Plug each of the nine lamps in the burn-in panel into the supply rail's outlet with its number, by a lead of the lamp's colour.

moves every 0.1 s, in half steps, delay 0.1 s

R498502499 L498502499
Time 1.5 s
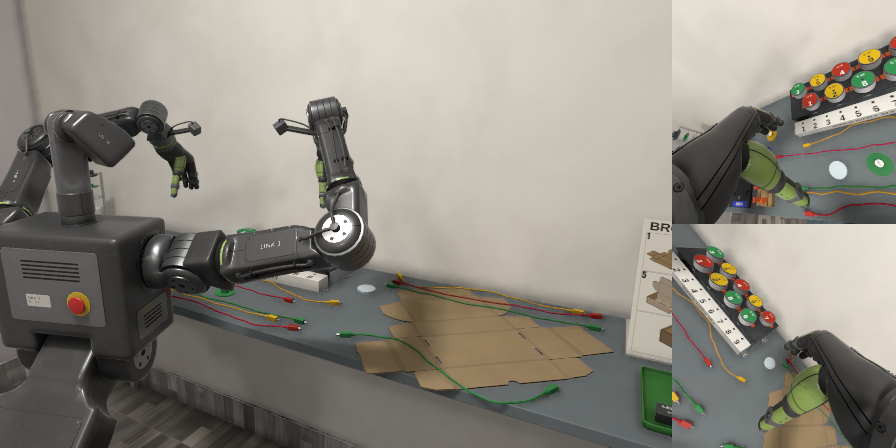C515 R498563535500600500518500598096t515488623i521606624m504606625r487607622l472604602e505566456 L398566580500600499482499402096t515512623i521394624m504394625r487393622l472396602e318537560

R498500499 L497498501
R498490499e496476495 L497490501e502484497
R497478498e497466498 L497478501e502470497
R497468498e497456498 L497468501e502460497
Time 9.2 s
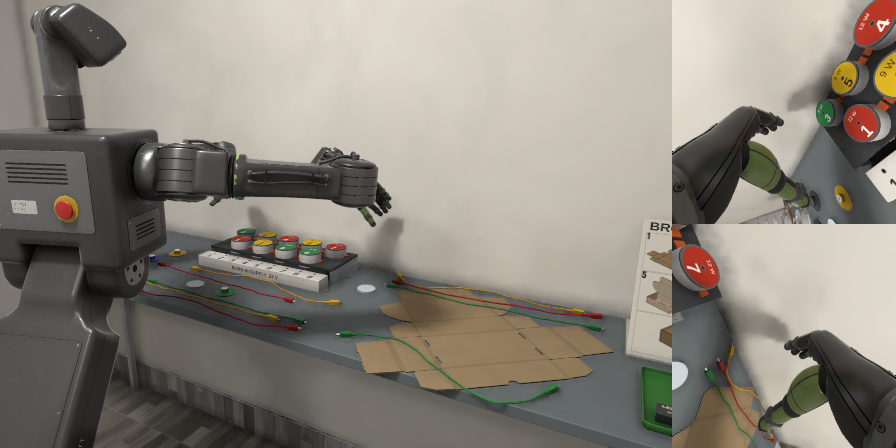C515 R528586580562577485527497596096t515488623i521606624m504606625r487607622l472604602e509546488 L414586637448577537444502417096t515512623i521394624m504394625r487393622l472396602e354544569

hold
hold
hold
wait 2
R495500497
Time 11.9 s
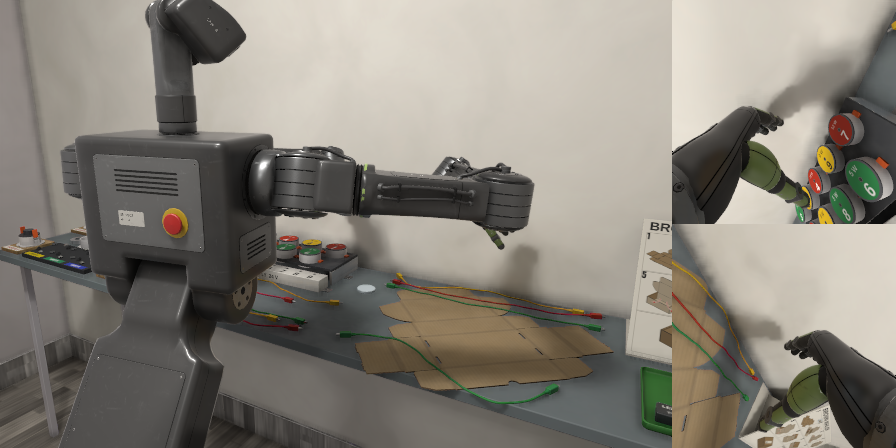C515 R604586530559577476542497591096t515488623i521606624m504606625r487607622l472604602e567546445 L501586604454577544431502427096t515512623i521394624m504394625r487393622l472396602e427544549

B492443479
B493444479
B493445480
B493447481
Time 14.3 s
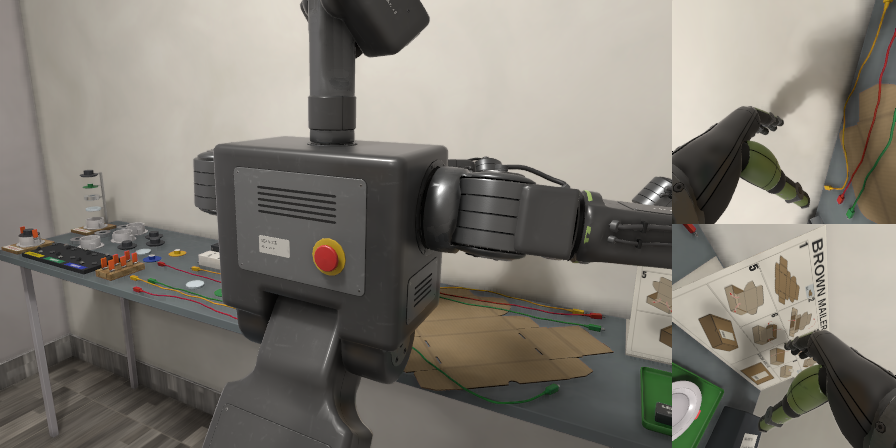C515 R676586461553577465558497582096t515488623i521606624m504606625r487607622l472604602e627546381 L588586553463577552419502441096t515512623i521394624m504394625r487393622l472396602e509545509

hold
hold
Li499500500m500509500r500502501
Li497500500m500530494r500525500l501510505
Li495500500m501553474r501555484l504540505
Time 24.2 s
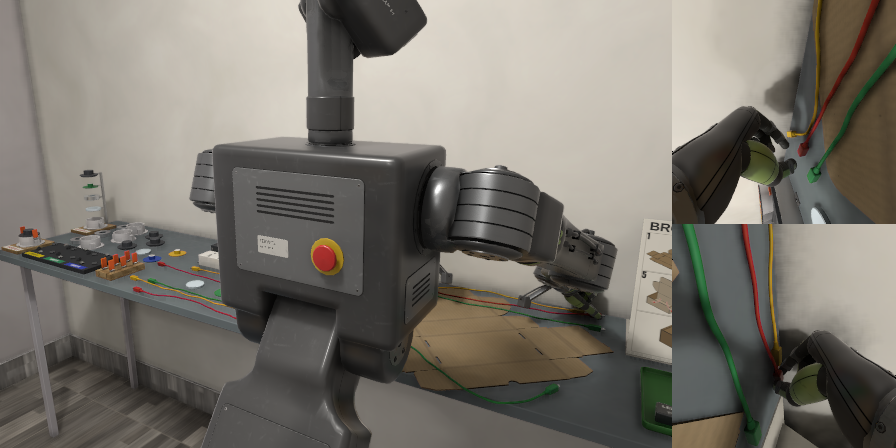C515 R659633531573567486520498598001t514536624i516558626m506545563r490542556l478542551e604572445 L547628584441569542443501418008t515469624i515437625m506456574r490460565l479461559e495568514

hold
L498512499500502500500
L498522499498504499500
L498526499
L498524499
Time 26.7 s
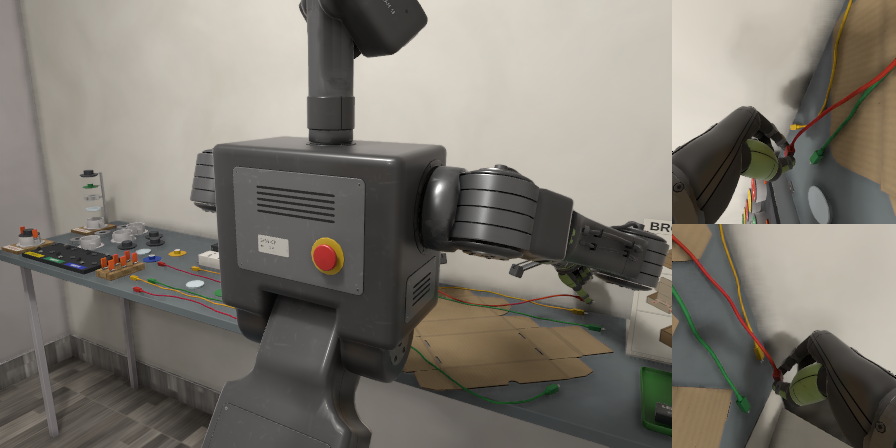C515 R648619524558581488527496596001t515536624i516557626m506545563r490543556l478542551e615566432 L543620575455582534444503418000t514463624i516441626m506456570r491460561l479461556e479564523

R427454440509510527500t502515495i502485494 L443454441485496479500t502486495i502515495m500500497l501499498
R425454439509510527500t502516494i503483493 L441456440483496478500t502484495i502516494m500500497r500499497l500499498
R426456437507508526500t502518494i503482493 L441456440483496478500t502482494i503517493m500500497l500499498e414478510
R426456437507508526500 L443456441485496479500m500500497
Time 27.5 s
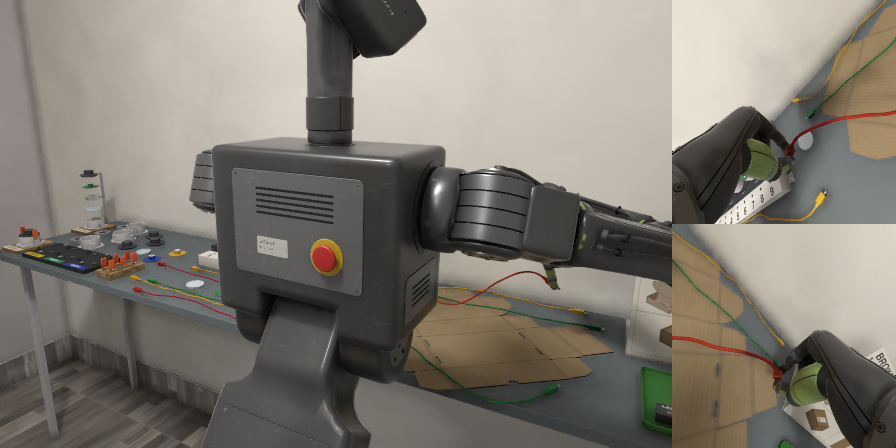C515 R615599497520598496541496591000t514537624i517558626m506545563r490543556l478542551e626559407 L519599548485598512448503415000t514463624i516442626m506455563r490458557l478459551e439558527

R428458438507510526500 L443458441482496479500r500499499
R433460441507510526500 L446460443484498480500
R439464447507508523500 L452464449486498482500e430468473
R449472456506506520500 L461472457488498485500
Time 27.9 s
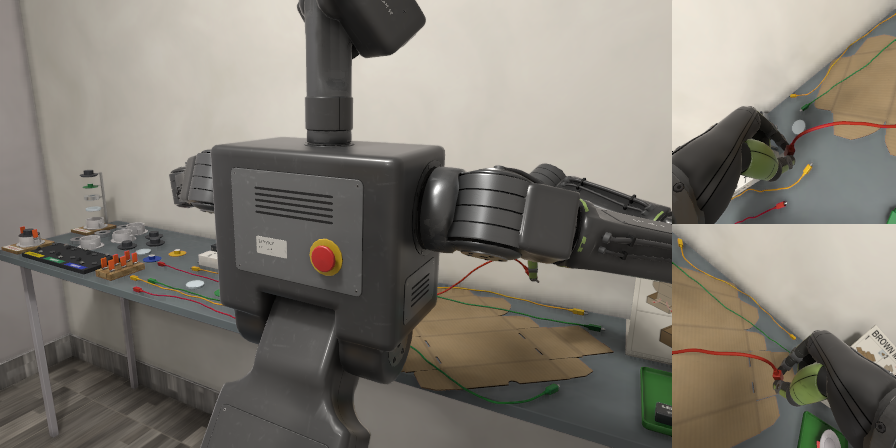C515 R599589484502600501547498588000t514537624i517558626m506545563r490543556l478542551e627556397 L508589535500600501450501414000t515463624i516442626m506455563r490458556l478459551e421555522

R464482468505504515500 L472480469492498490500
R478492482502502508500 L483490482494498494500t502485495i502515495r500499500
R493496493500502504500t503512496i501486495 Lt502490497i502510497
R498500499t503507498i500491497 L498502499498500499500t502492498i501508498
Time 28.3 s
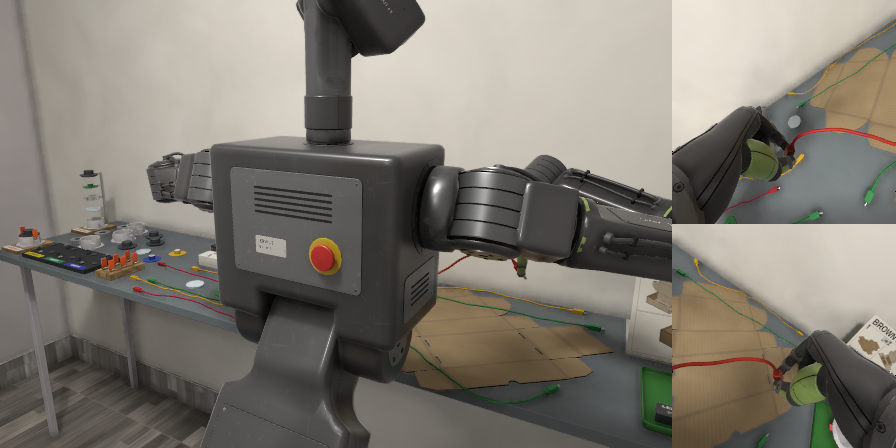C515 R592585479493600504549500587000t514537624i517558626m506545563r490543556l478542551e627554392 L503585529507600496451500413000t515463624i516441626m506455563r490457556l478459551e411551517

Ri501491497 L501502498
Rt503508498
Lm500500501
hold
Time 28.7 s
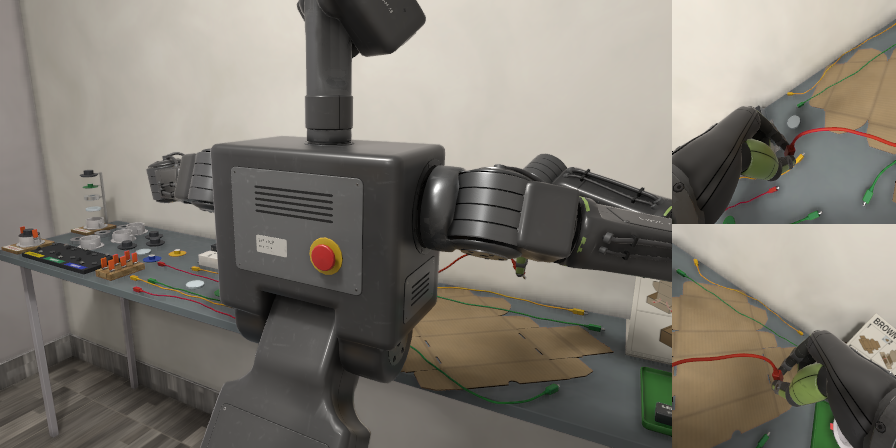C515 R592585479492600504550500587001t516535625i516558626m506545563r490543556l478542551e627554393 L503585529507600495451500413000t515463625i516441626m506455563r490457556l478459551e411551517

B500503500
B499509500
Rt500509497m500499501l500500501 B499517500
B498524500
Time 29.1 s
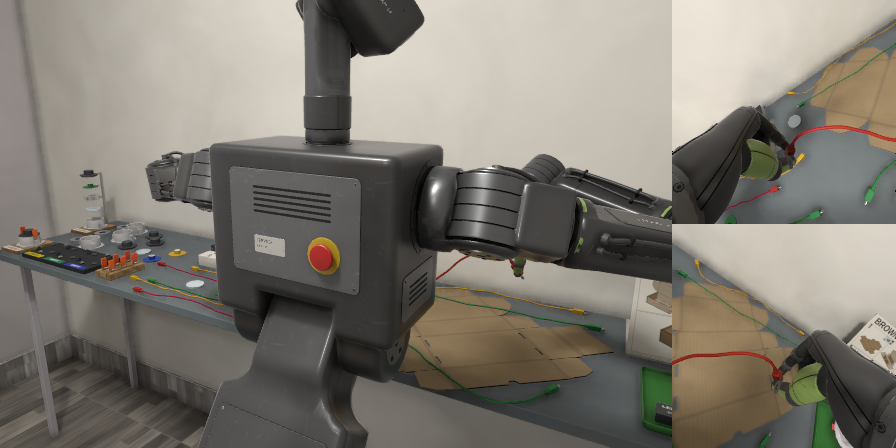C515 R591585479492600504550500587001t516535625i516558626m506545563r490543556l478542551e626554393 L502585530507600496451500413000t515463625i516441626m506455564r490457556l478459551e410551518

B498531500
B497537500
B497542500
B497547500
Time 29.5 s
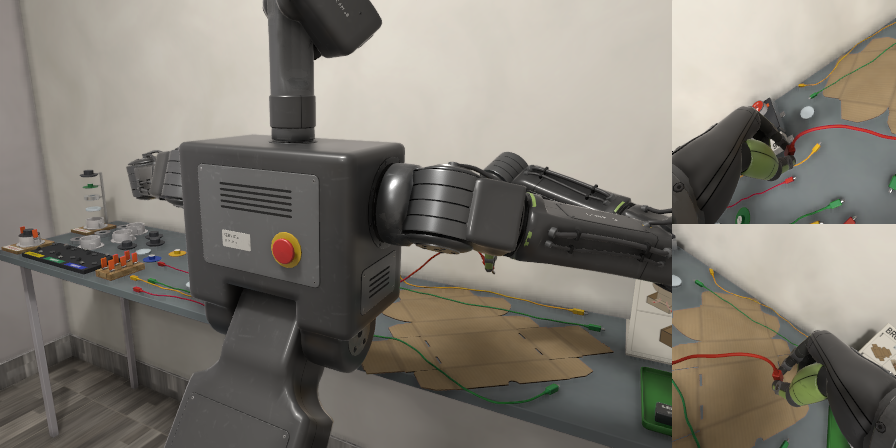C515 R577585486492600504550500587001t515535624i516558626m506544564r490543556l478542552e614554400 L488585537507600495451500413000t515463625i516441626m506455564r490457556l478459551e397551523

B497552500
B496556500
B496559500
B496562501
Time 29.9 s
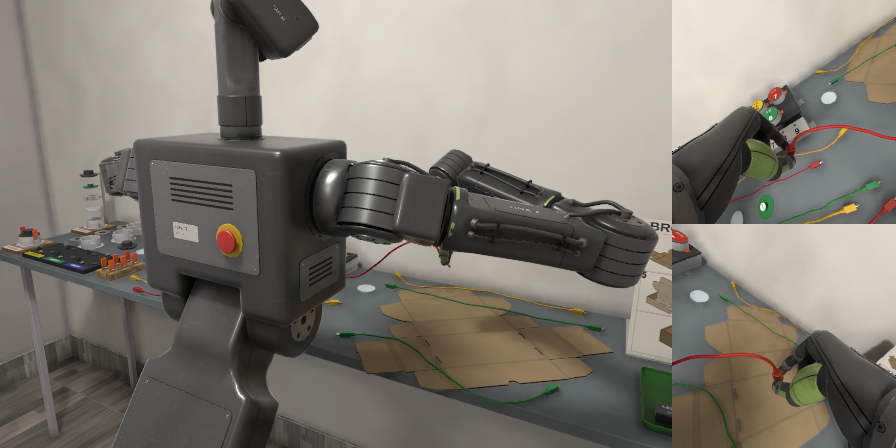C515 R556585497492600504550500587001t515535624i516558626m506544564r490543556l478542552e594554409 L467585547507600495451500413000t515463625i516441626m506455564r490457556l478459551e377551534

B495564501
B495564500
B496564500
B496564500
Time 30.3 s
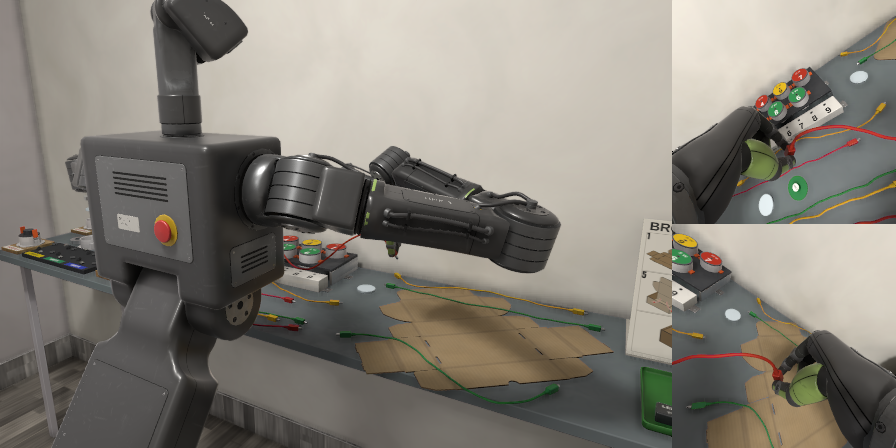C515 R530585509492600504550500587001t515535624i516558626m506544564r490543556l478542552e568554422 L441585560507600495451500413000t515463625i516441626m506455564r490457556l478459551e352551546

B495563500
B496560500
B496557500
B496553500
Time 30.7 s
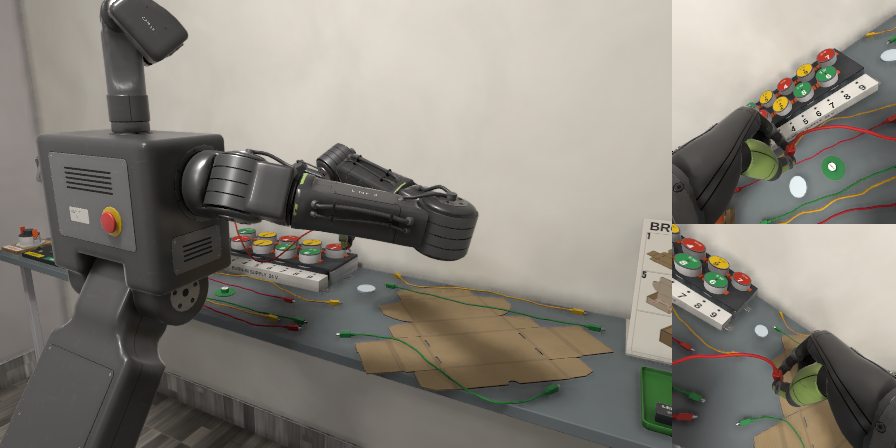C515 R505585522492600504550500587001t515535624i516558626m506544564r490543556l478542552e543554434 L416585572508600495451500413000t515463625i516441626m506455564r490457556l478459551e327551558

B496549500
B497544501
B498538500
B498532500
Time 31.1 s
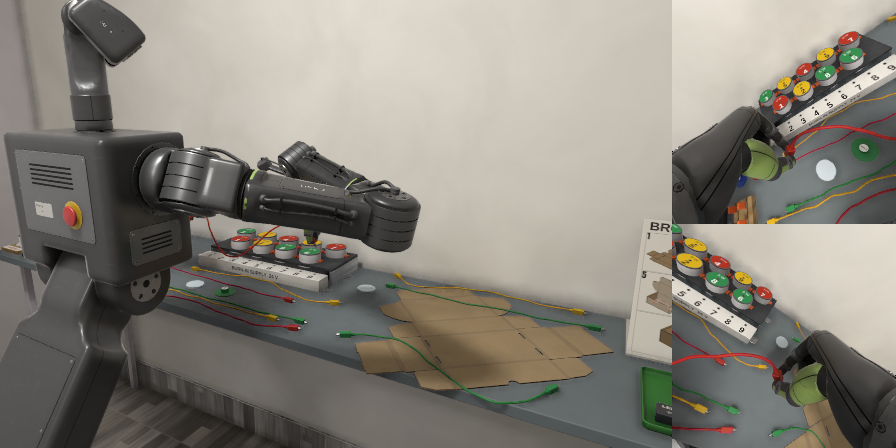C515 R485585531493600504549500587001t515535624i516558626m506544564r490543556l478542552e524554444 L396585581508600495451500413000t515463625i516441626m506455564r490457556l478459551e307551568

B498526500
B499519500
Lt500492497l500500501 B499512500
hold
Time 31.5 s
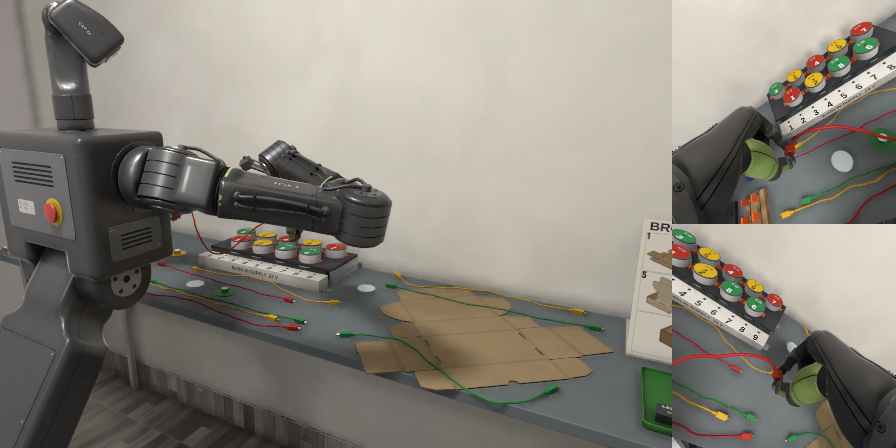C515 R476585536493600504550500587001t515535624i516558626m506544564r490543556l478542552e513554449 L387585586508600495451500413000t515463625i516441626m506455564r490457556l478459551e296551573

hold
hold
hold
hold
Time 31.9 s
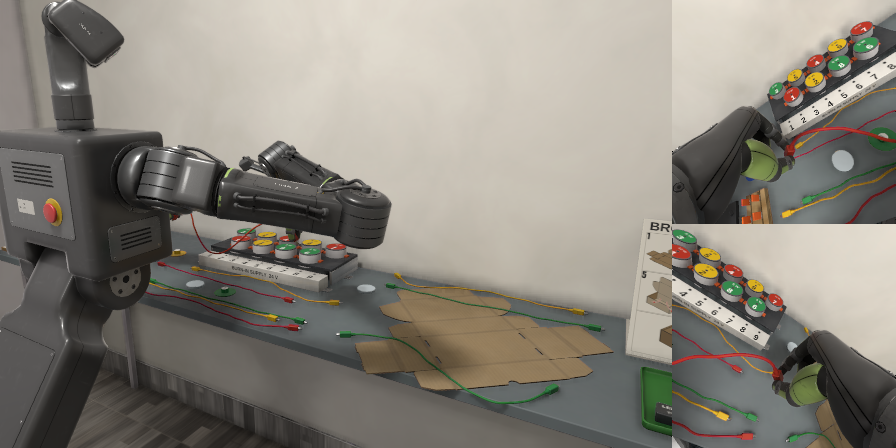C515 R477585535492600504550500587001t515535624i516558626m506544564r490543556l478542552e512554449 L388585586507600495451500413000t514463624i516441626m506455564r490457556l478459552e295551574

hold
R494498520503502502500 L508502505499498497500
R494496543504502505500 L522502514497498493500
R494494570506504509500 L536502522495496490500
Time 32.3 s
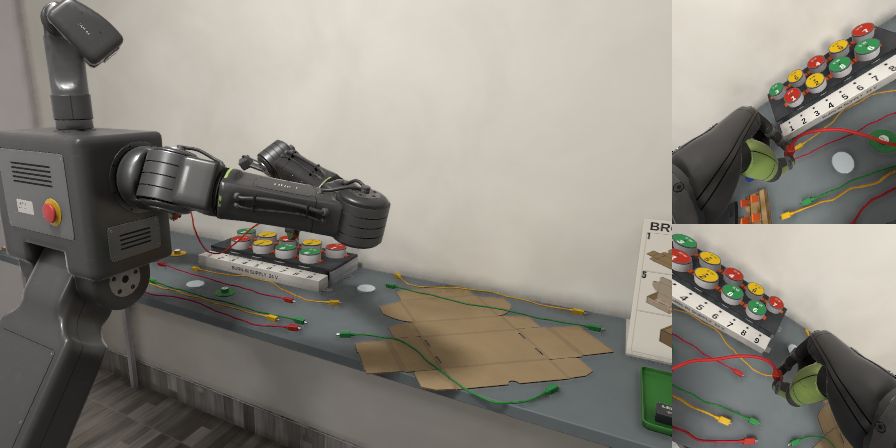C515 R475585539491599506550500587001t515535624i516558626m506544564r490543556l478542552e512555451 L389585587509599495452500412000t514463624i516441626m506455564r490457556l478459552e296551574

R491492589509506513500 L544502528494494487500
R489490597510506514500 L547504530495494485500
R487488596510506511500t501510497i501490497 L545504530495494485500
R487488596510506511500t501512496i501489496m500501499l501500500 L546502529495494485500
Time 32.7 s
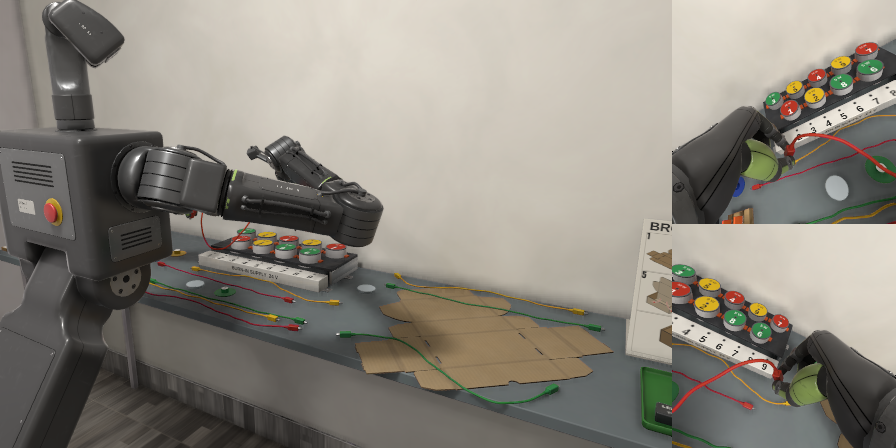C515 R473583559482598511553500585001t515535624i516558626m506544564r490543556l478542552e510559467 L399586593519598491455500411000t514463624i516441626m506455564r490457556l478459552e302554577

R487490596511506512500t501513496i502487496 L547504530495494485500
R490490595511508512500t502515495i503485494e473496573 L547508530495494485500
R490490595511508512500t502516495i503483494l500500499e472490572 L547514527493494484500
R489488597511506512500t503518494i503482493 L545520526495492482500t502492498
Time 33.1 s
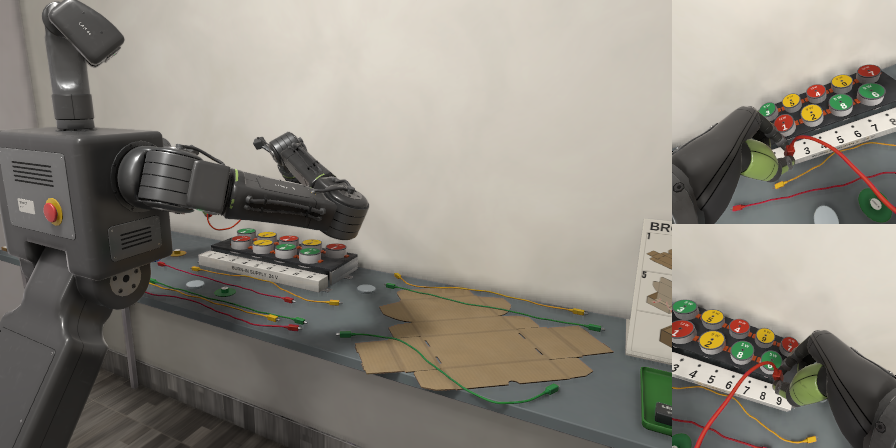C515 R470580581474595519558499582000t514536624i516557626m507545563r490543556l478542551e504560484 L410586600530595487460501409000t514463624i516441626m506455564r490457556l478459552e309557579

R489488597511506512500 L542526524495492482500
R490490595511506512500 L539534520495494482500
R490494595511508512500 L537540516495494482500e522522499
R490504595513508513500 L532546513495492485500t502491497i502510497e520522498
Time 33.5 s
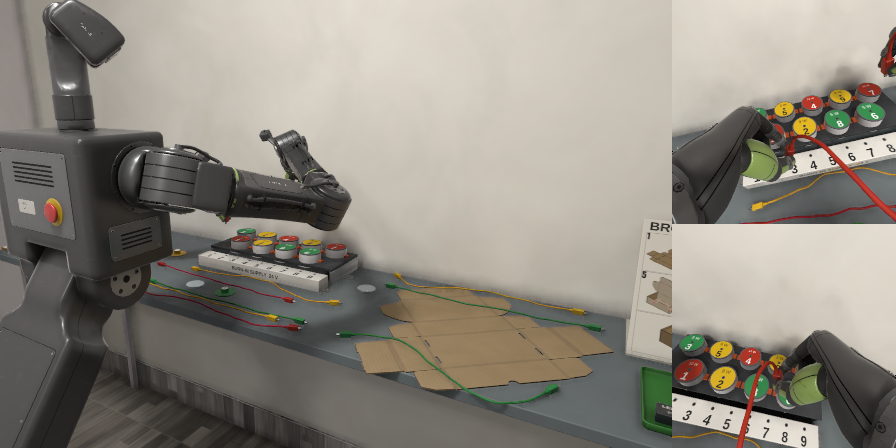C515 R467578603467590526561500579000t514536624i516557626m507545563r490543556l478542551e496560499 L420593606543589484464501407000t514463624i516441626m506455564r490457556l478459552e314563580

R489518592512508515500 L527552510495492485500t502492497i502509497e515526495
R491542582512508515500 L524556508495494485500
R491562570513508513500 L523556505495494485500t502491497
R494582555513508513500 L521556504495494485500
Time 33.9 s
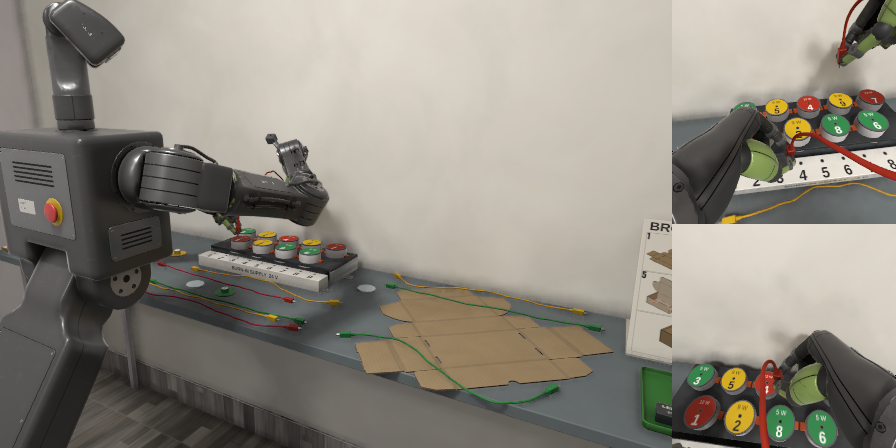C515 R464584623459584535565501576000t514536624i516557626m507545563r490543556l478542551e484561511 L427604608553583483469500405001t515464624i516442626m506455564r490457556l478459552e317570578

R496590545511508512500 L521556504494494487500t501491498
R498588534510508511500 L517552503496494488500
R498578525509506508500 L511546502497496489500
R501560513507506507500 L506536501498496492500
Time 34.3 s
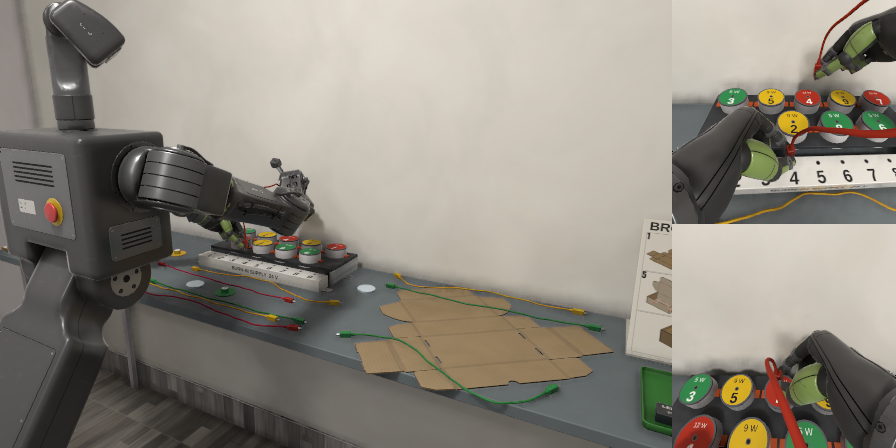C515 R462602633453577542569502573000t514536624i516557626m507545563r490543556l478542551e473568517 L431615610562577482473499404000t515464625i516441626m506455564r490457556l478459552e320578575

R500542504506504506500 L506524499497496493500
R503522499t503515495i502484494 L503512495
R502508497t502510497i501489496
Rt502508498i501491497
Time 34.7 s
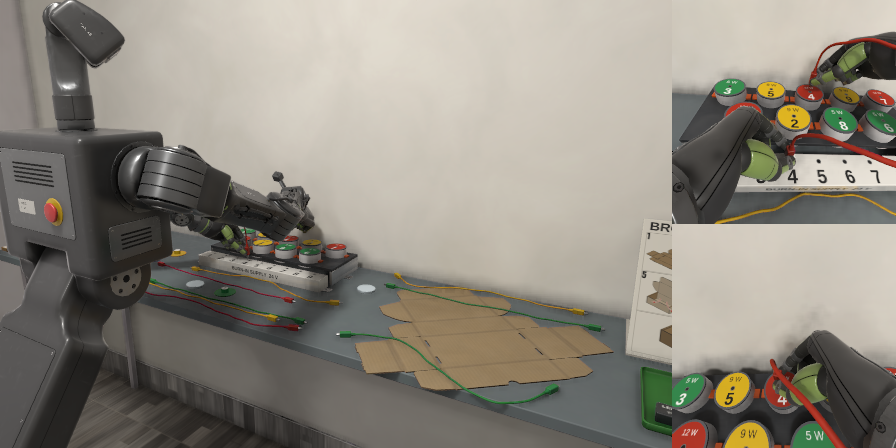C515 R461609635451574546570502572000t515536624i516557626m507545563r490543556l478542551e468571518 L432619610565574482475498403000t515464625i516441626m506455564r490457556l478459552e320582573

hold
Rl500500501
Rt502509497m500500501
L501502498
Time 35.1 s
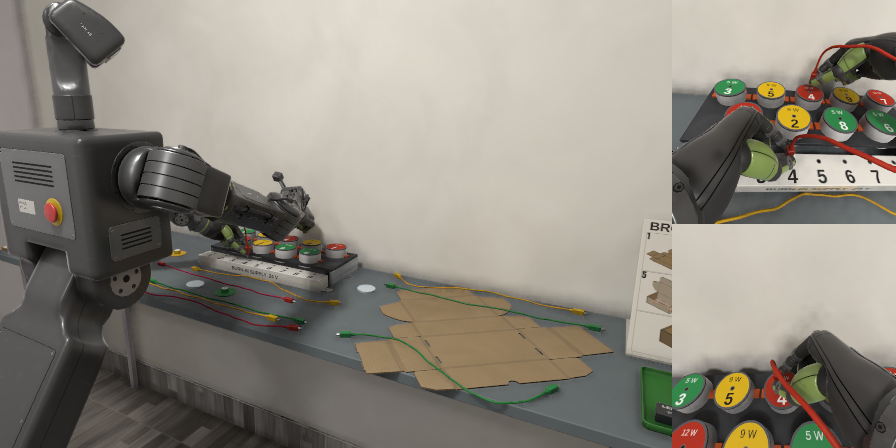C515 R461609635451574546570502572001t515535625i516558626m507545563r490543556l478542551e468571518 L432619610565574482475498403000t515464625i516441626m506455564r490457556l478459552e320582573

R503502495 L504502498
hold
R502500497 Lt502491497i500508497
hold
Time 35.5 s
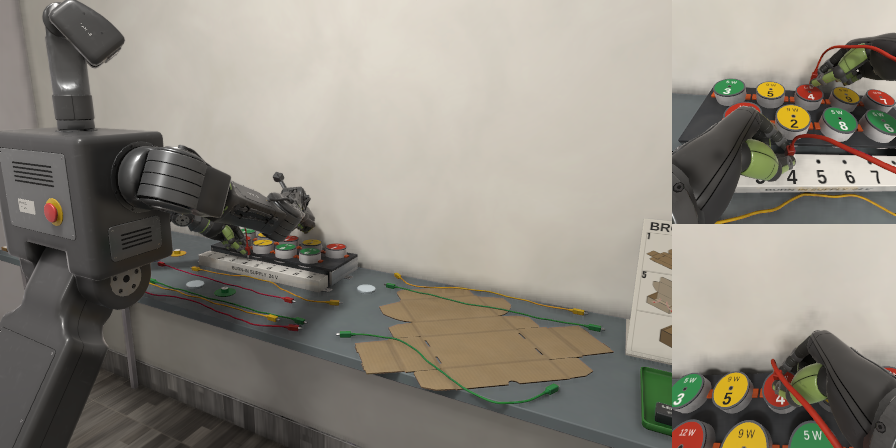C515 R462609635451574546570502571001t515536624i516558626m507545564r490543556l478542551e468571517 L432619610565574482475498403000t515464625i516441626m506455564r490457556l478459552e321582573

hold
hold
hold
R497506493498500499500 L505504492
R495510492498500496500 L509508489
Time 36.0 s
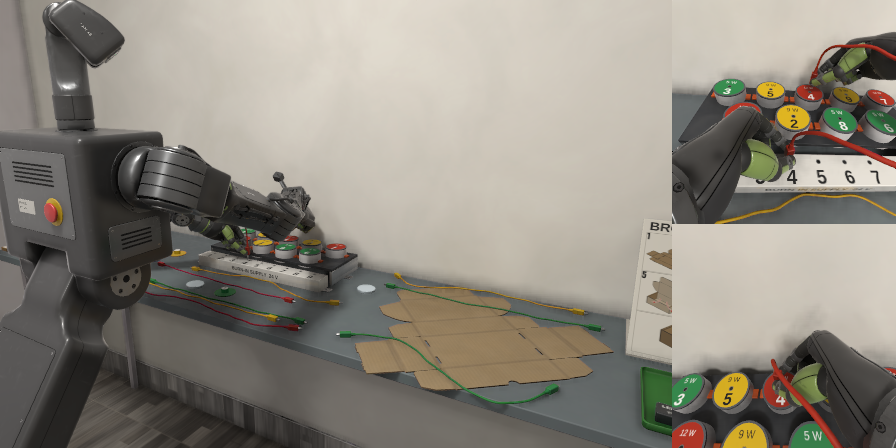C515 R462609635451574546570502571001t515536624i516558626m507545564r490543556l478542551e468571518 L432619610565574482475498403000t515463624i516441626m506455564r490457556l478459552e321582573

R499512494 L508508491
R500510496 L503508495
R499512497 L501510498
R499510497 L501512498
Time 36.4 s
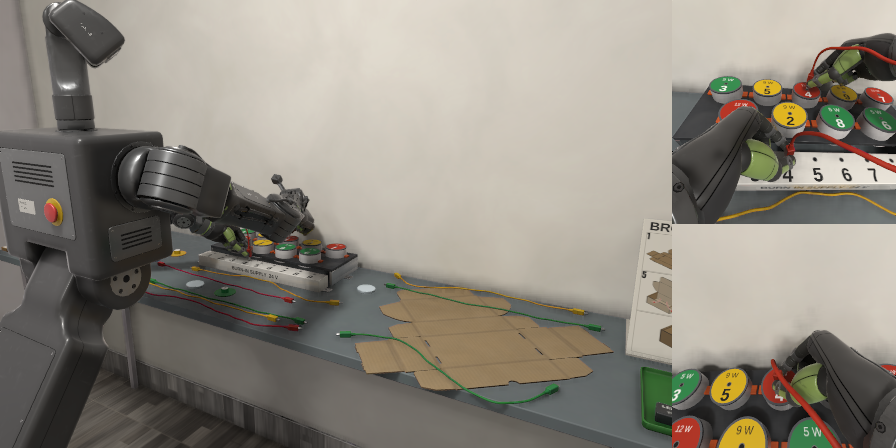C515 R461611634453576545570501571001t515536624i516558626m507545564r490543556l478542551e468572517 L434621609565574482475498403000t515463624i516441626m506455564r490457556l478459552e322584572

R499508497
R502506497 L499506497498500499500i501509497
Rt500510497i502489496l501500500 Lt501489497i502511497m500500499
Rt500512496i502487495m500500499 L501504498500500500500t501488496i502513496l500500499
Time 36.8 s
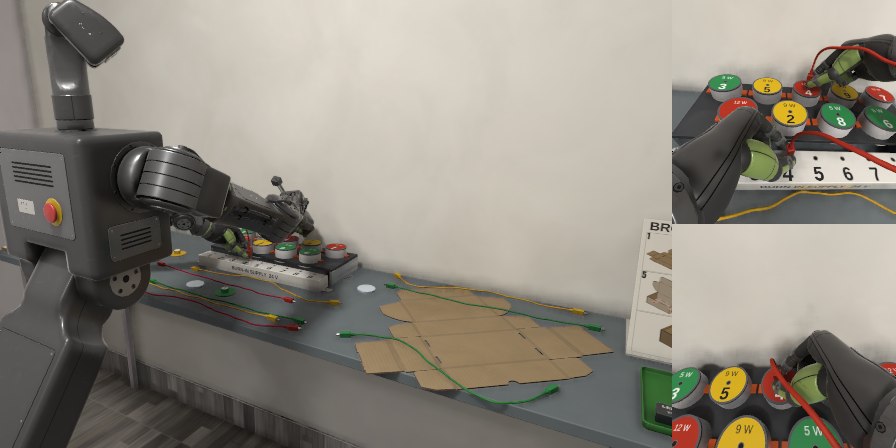C515 R461612634453576545570501572001t515536624i516558626m507545564r490543556l478542551e467572518 L434622609566573482475498403000t516463624i516441626m506455564r490457556l478459552e322584572

Rt500514495i502486495 L501504498t501486495i502515495
Rt501516495i503485495 Lt502484494i503516494
Rt501518493i503483493 Lt502482493i503518493
R499506497499498494500t503528488i505473487m500500501 L499506497501502498500t503473488i505528487l501500501
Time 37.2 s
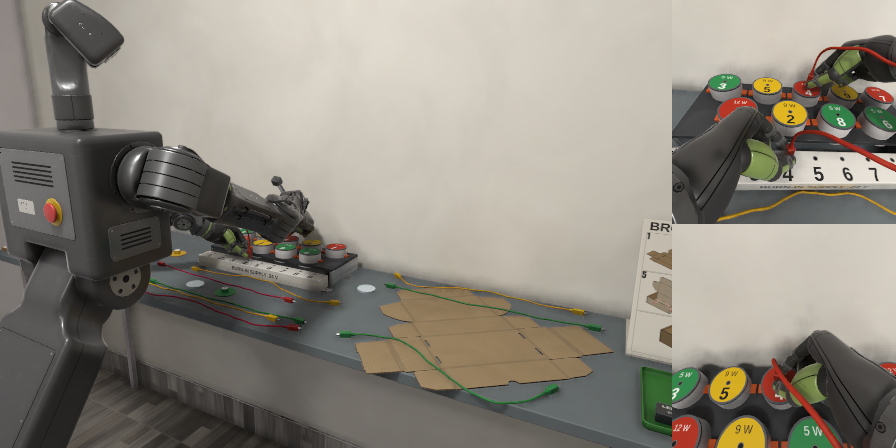C515 R461612634453576545570501572000t515536624i516557626m507545563r490543556l478542551e467572518 L434622609566573482475498403000t516463624i516441626m506455563r490457556l478459551e322584572

R499506497499496490500t504534483i506466481 L497508498501504494500t504467483i507533482
R499512497502494489500m500499500e503492502 L497516498504506493500i507534482l501500500
R500520496505492492500m500500499 L497522498508508495500
R503528495504490493500 L498528496508510498500
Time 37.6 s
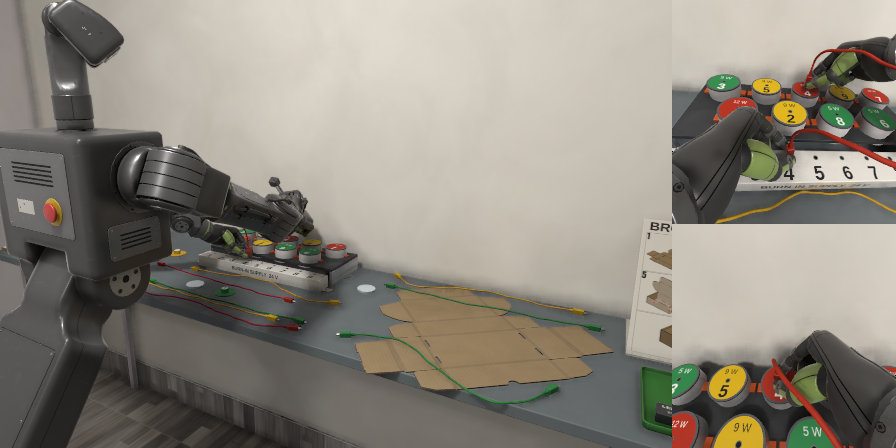C515 R461613634455578545568497574000t515537624i517557626m507545564r490543556l478542551e467572518 L433622609568571481472501404000t516462624i516442626m506455563r490457556l478459551e321585571

R502536497503490495500 L500536496507510500500
R499540497503490495500 L500540496506510501500
R500546496503490492500 L499546494506510501500
R502548497499492494500 L500546493505506503500
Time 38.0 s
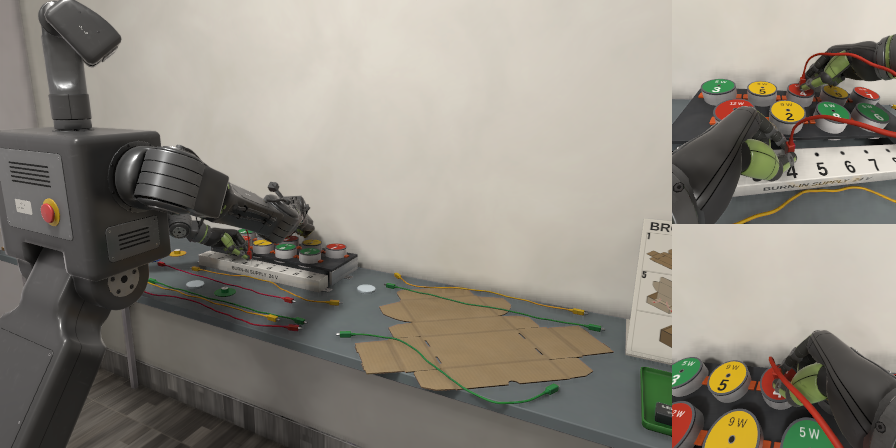C515 R461614634455577546562489578000t516538624i517557626m507545563r490543556l478542551e467573517 L433624609569570481466509406000t520460623i516441626m506455563r490457556l478459551e320585571

L500544493
hold
hold
R499538497489506503500 L501534494490496508500
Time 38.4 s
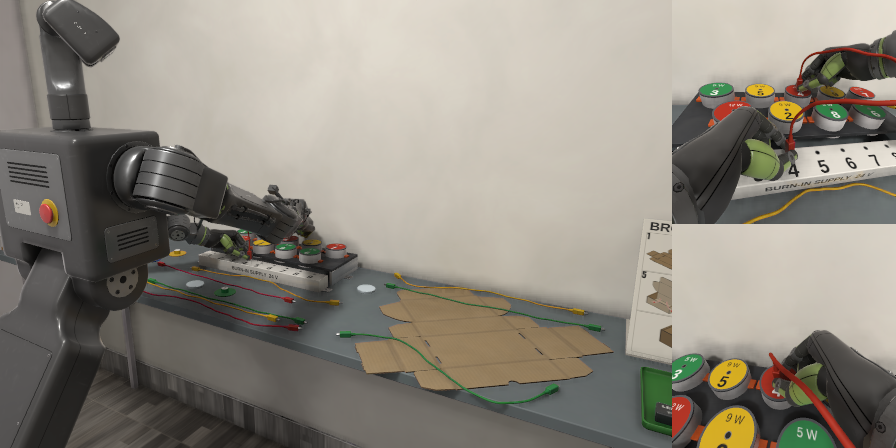C515 R461614634455577546559486580000t517538623i517558626m507545563r490543556l478542551e467573517 L433624609570569483464514408000t522459623i516440626m506455563r490457556l478459551e320585570

R499528497486514508500 L503524492485488509500
R499524497487512506500 L503520492485490509500
hold
hold
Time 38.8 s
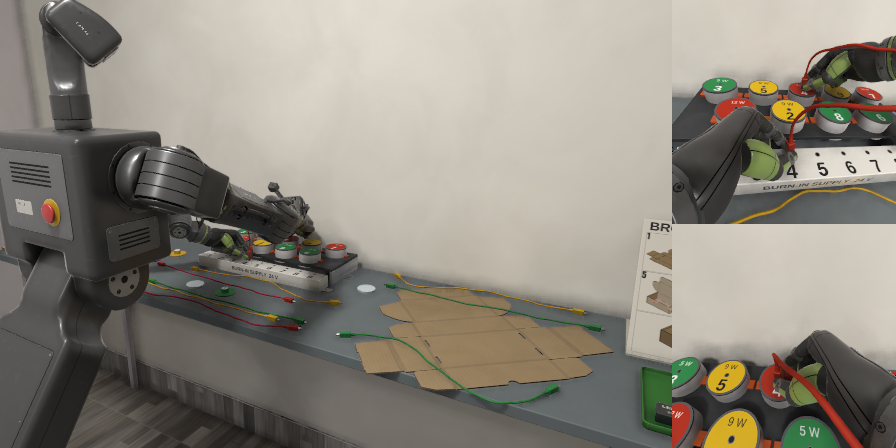C515 R461614634456577545564492576000t516538623i517558626m507545563r490543556l478542551e467573517 L433624609569570482468507405000t521459623i516440626m506455563r490457556l478459551e320586570

hold
hold
L501522491501500503500
R499520497501496498500t504534482i507462478 L501522491512504500500t500467482i508538478e495504497
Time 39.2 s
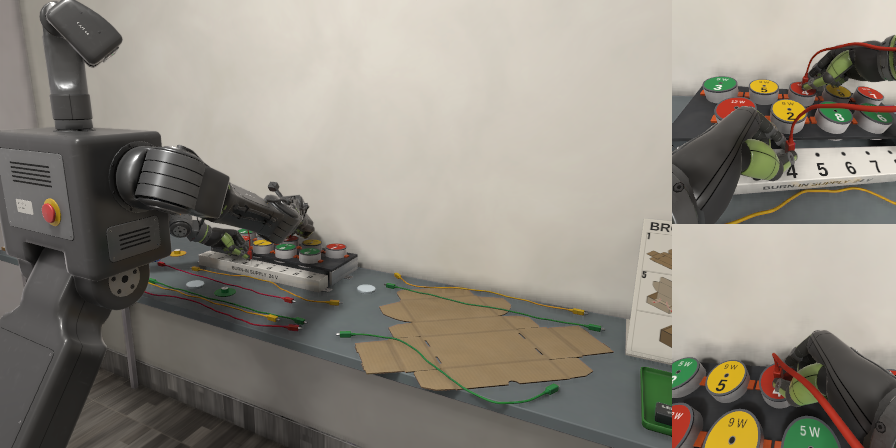C515 R461614634456578545564493576000t516538623i517558626m507545563r490543556l478542551e467573517 L433624609569570482469506405000t521459623i516440626m506455563r490457556l478459551e320585570

R499518497504490498500t504535481i507461477 L501522491523510498500t500467481i508539477e492510490
R499516497505488496500 L501520491528512496500
R499516497505488496500 L500520493528512496500
R499522497506488494500 L501526494521512497500
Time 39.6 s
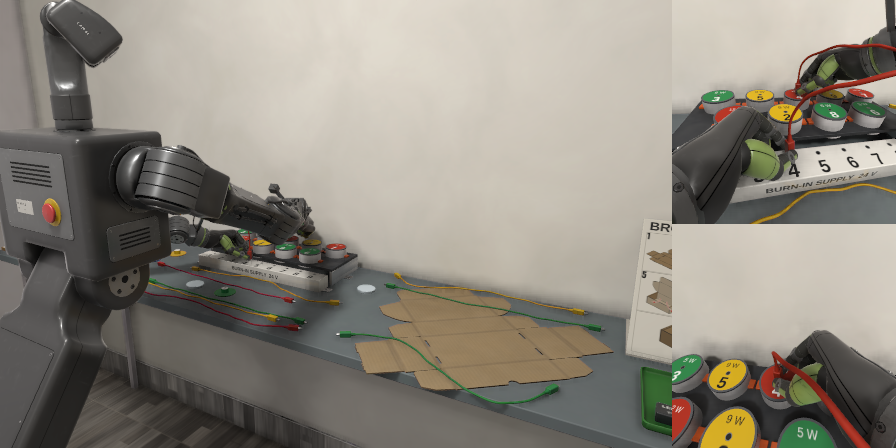C515 R461614634454577545559488580000t517538623i516558626m507545563r490543556l478542551e468573517 L433624609571570490463525410000t522458622i515440626m506455563r490457556l478459551e319588568

R499530497505488492500 L501534494513512499500
R498538496504488493500 L503540495509510501500
R499542497501490494500 L503546495508508503500
R498542499499494494500 L502546497504506505500
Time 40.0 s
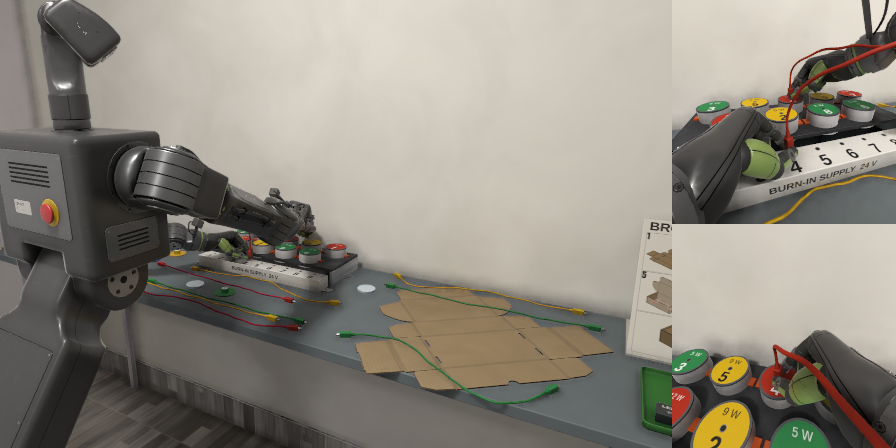C515 R461615634454576546551480584000t519541623i516560626m507545563r490543556l478542551e467574517 L433625609573568493458536417000t525455621i515438626m506455563r490457556l478459551e318590566

L504542498
R500540500496498500500 Lt495474485
R499538502494500501500 L504538498494498506500
R497526501487508506500 L503528495486490508500
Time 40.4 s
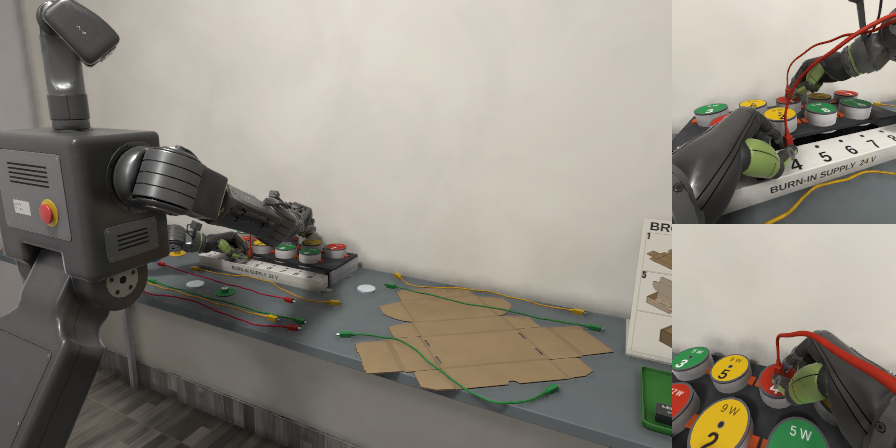C515 R461615634454576547550478584000t520542622i516561626m507545563r490543556l478542551e467574517 L433625609573568493456539419000t526453620i515437626m506455563r490457556l478459551e318590566

R496516500482516510500 L503516495480484509500
R498514499489512507500 L503514495486488508500
L503516492492496505500
hold
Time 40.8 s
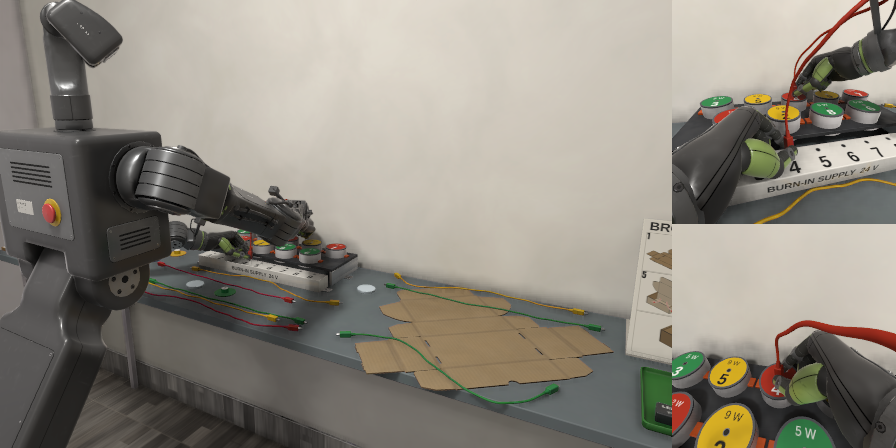C515 R461615634454576546557486581000t518542622i516561627m507545563r490543556l478542551e468574516 L433625609572569493462530413000t525454621i515437626m506455563r490457556l478459551e318591565

hold
hold
hold
hold
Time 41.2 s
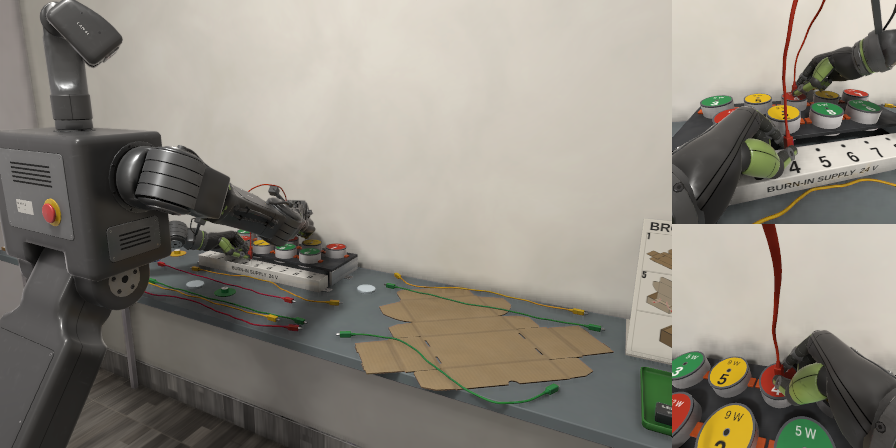C515 R461615634454576546557486581000t518542622i516561627m507545563r490543556l478542551e469574516 L433625609572569492462530412000t525454621i515437626m506455563r490457556l478459551e318591565

Rt503532482i508458476
hold
hold
hold
